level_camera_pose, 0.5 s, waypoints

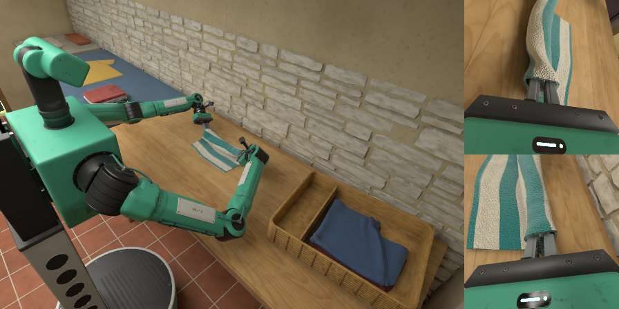R 79 864 1097, -32 56 76, 64 -47 61, 9. L -99 862 1276, 38 60 -70, -67 -34 -66, 8. Base. Camera 915, 2 62 79, 100 -4 0
R520716524468556576564453561009 L475716569538560430433466434008 B500500500

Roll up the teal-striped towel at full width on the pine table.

R520720526470558576563452561005 L476720570537562430432467434000
